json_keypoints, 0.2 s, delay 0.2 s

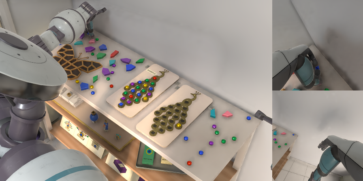R 719 -381 264, 0 0 -100, 100 0 0, 119, tips 21 -14 152, 30 130 154, 6 130 155. L 797 878 3, 13 -1 -99, -4 -100 0, 10, tips 24 -37 133, 26 -79 135, 9 -54 93. Base. Camera 2 -543 1083, 45 56 -69, 77 -64 -1
{"right": {"points": [719.1, -380.7, 383.7, 649.6, -380.7, 263.7, 788.6, -380.7, 263.7], "thumb": [21.3, -13.5, 151.9], "index": [30.0, 129.6, 153.6], "middle": [5.7, 130.2, 154.5]}, "left": {"points": [781.1, 879.2, 121.7, 796.7, 863.5, 2.8, 797.8, 893.1, 2.7], "thumb": [24.1, -36.7, 133.0], "index": [26.1, -79.2, 135.0], "middle": [8.5, -54.2, 92.7]}, "base": [0.0, 0.0, 0.000]}

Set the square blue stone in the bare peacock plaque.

{"right": {"points": [719.1, -380.8, 383.6, 649.6, -380.7, 263.6, 788.6, -380.7, 263.6]}, "left": {"points": [781.4, 879.5, 121.2, 797.2, 867.2, 2.3, 798.1, 889.9, 2.3], "thumb": [24.2, -39.5, 133.1], "index": [27.5, -71.2, 135.0], "middle": [8.5, -54.6, 92.0]}}
